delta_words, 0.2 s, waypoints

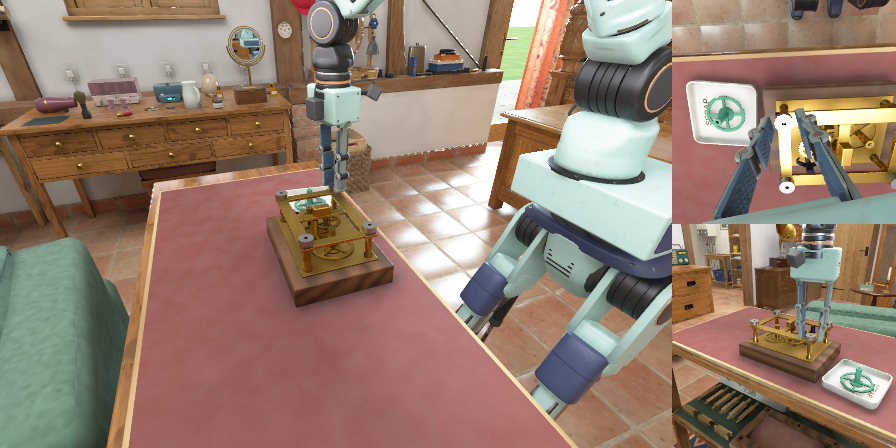R -7 294 672, -1 100 -1, 55 0 -84, 34. Base. Camera 428, -1 52 86, 100 1 0

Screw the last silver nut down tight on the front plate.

R up 5 tipaway 0
